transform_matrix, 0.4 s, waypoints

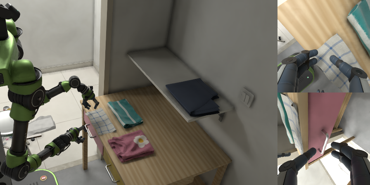R 415 1 727, 69 40 -60, -54 -27 -80, 34, tips 0 -26 146, 12 25 147, -12 25 147. L 531 160 805, 25 3 -97, 72 -68 16, 28, tips 0 23 145, 12 -22 146, -12 -22 147. Base. Camera -46 -1356 2104, 43 69 -58, 88 -46 10
right matrix: 0.483 -0.536 0.693 0.415 -0.875 -0.273 0.399 0.001 -0.025 -0.799 -0.601 0.727; gripper: 0.034; thumb: 0.000 -0.026 0.146; index: 0.012 0.025 0.147; middle: -0.012 0.025 0.147
left matrix: 0.652 0.717 0.245 0.531 0.735 -0.678 0.029 0.160 0.187 0.161 -0.969 0.805; gripper: 0.028; thumb: 0.000 0.023 0.145; index: 0.012 -0.022 0.146; middle: -0.012 -0.022 0.147
base: 0.000 0.000 0.000

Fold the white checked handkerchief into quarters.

right matrix: 0.437 -0.471 0.767 0.416 -0.899 -0.207 0.385 0.028 -0.023 -0.858 -0.513 0.709; middle: -0.012 0.025 0.146
left matrix: 0.835 0.525 0.166 0.545 0.523 -0.850 0.057 0.157 0.171 0.039 -0.985 0.801; gripper: 0.027; index: 0.012 -0.023 0.147
